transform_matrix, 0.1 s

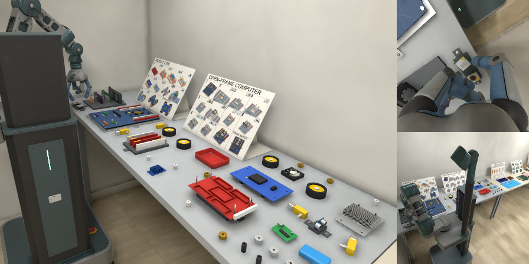R 305 -271 71, 0 0 -100, 97 23 0, 0, tips 0 21 129, 39 0 158, 0 -19 96, -39 0 158. Base. Camera -1368 146 558, 74 -56 -39, -59 -81 5
matrix: -0.234 0.972 0.002 0.305 0.972 0.234 -0.001 -0.271 -0.002 0.002 -1.000 0.071; gripper: 0.000; thumb: 0.000 0.021 0.129; index: 0.039 0.000 0.158; middle: 0.000 -0.019 0.096; ring: -0.039 0.000 0.158
base: 0.000 0.000 0.000

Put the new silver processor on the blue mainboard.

matrix: -0.234 0.972 0.002 0.305 0.972 0.234 0.000 -0.271 -0.001 0.002 -1.000 0.053; thumb: 0.000 0.028 0.121; middle: 0.000 -0.022 0.095
